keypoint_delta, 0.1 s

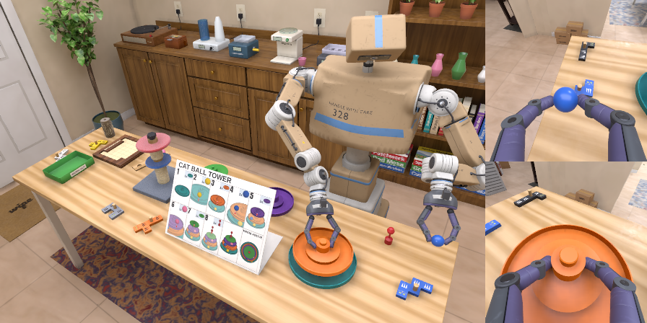R 198 914 780, -1 58 -82, -100 0 1, 39, tips 0 -25 145, 0 30 146. L 524 840 713, -25 64 -73, -95 0 32, 29, tips 0 22 145, 0 -23 146. Base. Camera 1754, -5 58 81, 100 8 0

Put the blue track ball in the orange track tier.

R500501501486500499514500499t500508498i500487497 L500500500514500496486500505t500472486i500541479 B500500500
